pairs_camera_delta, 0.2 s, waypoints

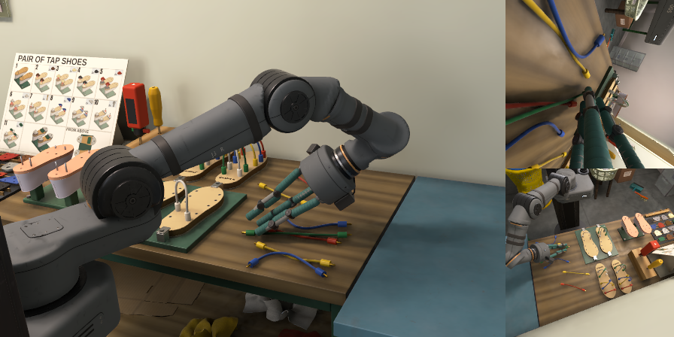R 13 105 1215, -77 56 32, -40 -2 -92, 25. Base. Camera 598, -6 -92 -39

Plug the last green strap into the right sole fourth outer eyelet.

position x=-10 y=+9 z=+5 rotation rx=-0.2 ry=-0.9 rz=-0.1 grip=-3 | base forward=+0 left=+0 turn_left=+0.0
